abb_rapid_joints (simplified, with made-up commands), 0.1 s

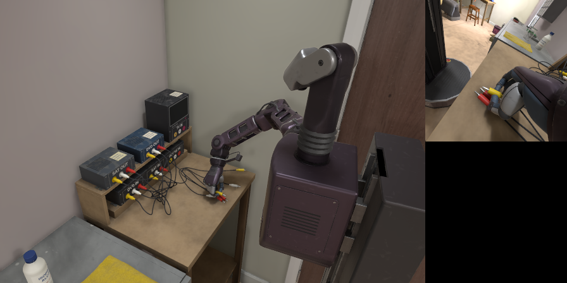R joints 65 71 -106 79 136 -57 -91, 351 -336 821, -25 4 -97, 22 97 -2, 0, tips 14 29 89, 16 47 91, 6 36 56, -8 33 51, -17 33 46. Torso joints 710. Base. Camera 56 538 1619, 30 -80 -51, -93 -37 3
MoveAbsJ [65.5,70.9,-105.8,79.4,135.6,-57.4,-90.9], v10, fine, tool0;
g_MoveTo 0.3;
Set_thumb [14.5,28.8,89.4];
Set_index [15.9,47.0,91.1];
Set_middle [5.6,36.4,56.5];
Set_ring [-7.8,33.5,50.9];
Set_little [-17.4,32.7,46.0];
Set_torso [709.5];
Set_base [0.0,0.0,0.0];

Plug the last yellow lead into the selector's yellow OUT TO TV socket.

MoveAbsJ [69.3,73.8,-106.2,83.2,131.6,-52.9,-74.4], v200, fine, tool0;
g_MoveTo 0.0;
Set_thumb [16.4,40.1,84.0];
Set_index [17.6,36.2,85.2];
Set_middle [5.6,36.4,53.5];
Set_ring [-7.8,33.5,49.0];
Set_little [-17.3,32.7,44.0];
Set_base [0.1,0.0,0.0];
